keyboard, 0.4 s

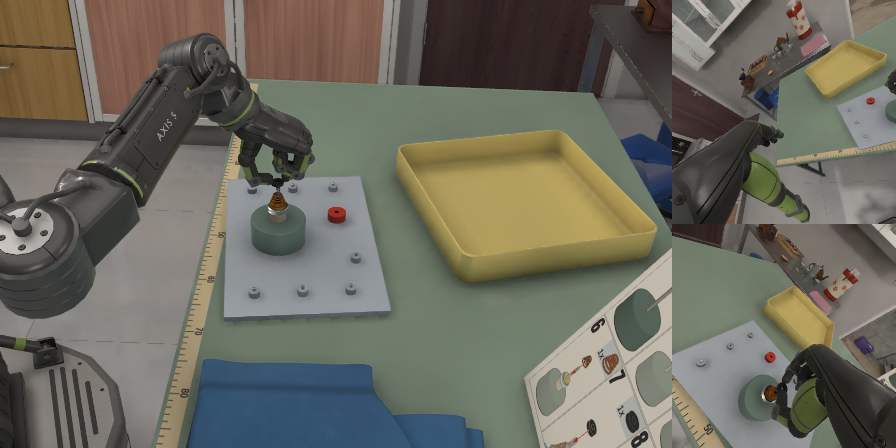R -56 572 872, 1 100 0, 93 0 38, 5, tips 18 32 107, 18 59 109, 7 44 63, -10 42 56, -22 42 51. L -242 354 1132, 0 100 0, -93 0 -36, 96, tips 15 12 123, 21 -106 124, 4 -106 125, -13 -107 122, -28 -104 102. Base. Camera 674, 2 59 81, 100 -4 0

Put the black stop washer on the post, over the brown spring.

R> d1 f5 s1 x5
